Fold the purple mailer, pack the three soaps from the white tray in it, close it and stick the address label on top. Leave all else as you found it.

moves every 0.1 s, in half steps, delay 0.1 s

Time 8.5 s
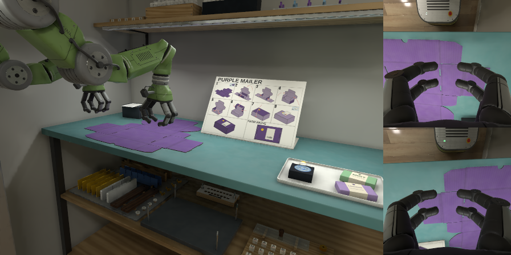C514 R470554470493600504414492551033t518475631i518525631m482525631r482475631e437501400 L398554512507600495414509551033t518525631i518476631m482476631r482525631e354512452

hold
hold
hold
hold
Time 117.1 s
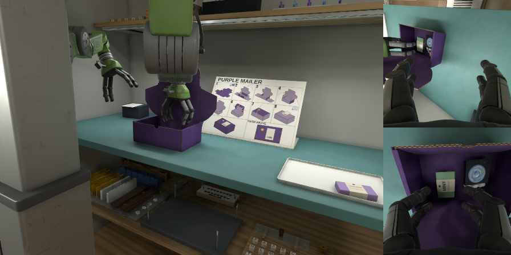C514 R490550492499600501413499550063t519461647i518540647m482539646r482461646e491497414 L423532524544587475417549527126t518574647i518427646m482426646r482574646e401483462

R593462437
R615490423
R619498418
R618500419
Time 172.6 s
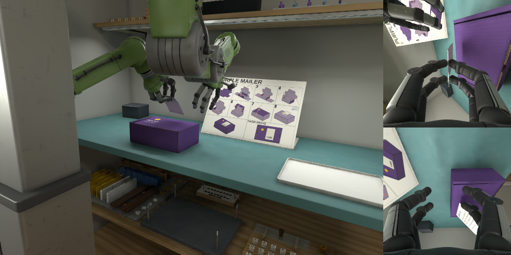C514 R515540496470594517450500413060t518462647i518538647m482538646r482462647e508498414 L478529485534560572455578456001t519509645i518492644m482493644r482513644e393519407

Rt500506500i500494500m500495501r500506500e500490500 L499506498495496496500t500501501r500502501e499486498
Rt500511500i500489500m500489501r500511500 L498522501488488491500i500499501m500498501
R487500498498500496500t500512500i500488500m500488500r500512500 L497536499485486490500t500501501r500502501
R466500496495500491500t500513500i500487500m500487500r500512500 L498540496i500499501
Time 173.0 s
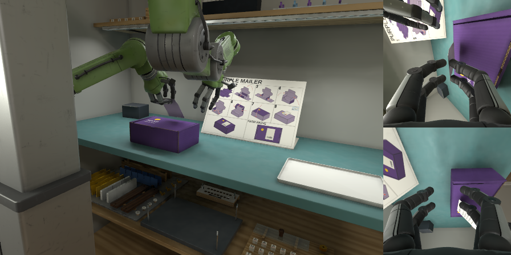C514 R514540495471594516450500414042t518471647i518529647m482529647r482470647e507497413 L478534485532564570462576448005t519511646i518490646m482490645r482515646e393517407

R451496497493500488500t500502499i500498499m500497499r500502499 L496534493
R446498498493500488500t500510497i500486496m500485496r500514496 L491532489i500499500
R446500498492500486500t500503500i500497500m500497500r500503500 L489530483t500501500m500499501
R449502498492500486500i500496501m500496501r500503501 L490528482
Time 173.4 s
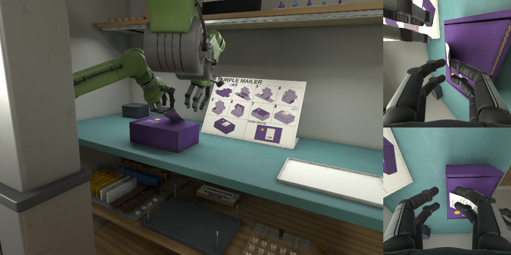C514 R504540495479597512450500414025t518479645i518520645m482520645r482479645e502497414 L477540484532564570463576447006t519511646i518490646m482490646r482516646e391518406

R450504500493500488500t500502500i500497500m500497500r500503500 L492528482
R451508502493500488500t500514495i500479492m500479492r500521492 L493528483
R451514502491500487500t500503499i500496499m500496499r500504499 L492526486
R452518504491500487500t500497502i500505502m500505502r500496502 L494522489
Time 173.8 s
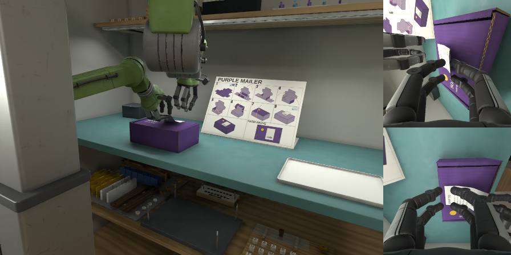C514 R492543496491599505450500414002t518489643i518507642m482507642r482492642e494496417 L475547480532564570463576447007t519512646i518489646m482489647r482516646e386518404

R453518505493500488500t500492503 L496518493
R453518505493500488500 L499514494r500501500
R464522501495500491500 L500508496
R482528496
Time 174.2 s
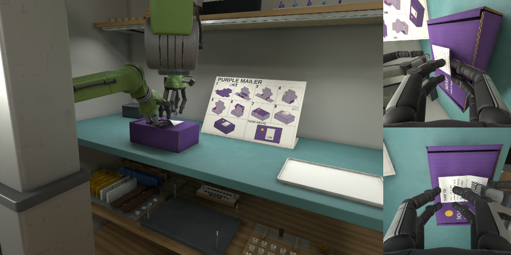C514 R484546497499600500450500414021t518481646i518519647m482518647r482481647e489495420 L475551480532564570463576447007t519512646i518489646m482489647r482516646e385519404

R496530493
R501526493
R500522496
R501520497
